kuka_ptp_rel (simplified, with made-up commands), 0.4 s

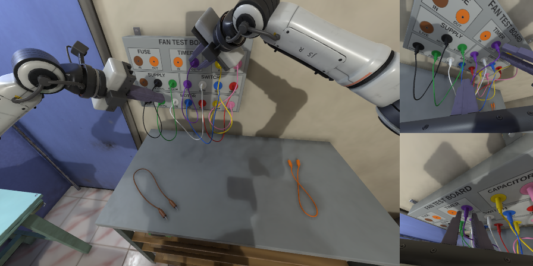R joints 98 22 -73 84 -120 62 93, 677 11 373, 76 41 -50, -8 -71 -70, 26. L joints 66 51 -45 111 -105 61 66, 584 130 289, 64 -58 -51, -6 -70 72, 0. Torso joints 304. Base. Head 0 40. Camera 155 0 503, 77 0 -64, 0 -100 0

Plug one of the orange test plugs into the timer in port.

R: PTP_REL {A1 3.30, A2 8.80, A3 2.51, A4 16.04, A5 3.17, A6 7.38, A7 6.38}
L: PTP_REL {A1 4.70, A2 -2.70, A3 -0.17, A4 0.52, A5 2.83, A6 9.13, A7 12.97}
L: GRIP(48.5)
SET_torso({t1 1.3})
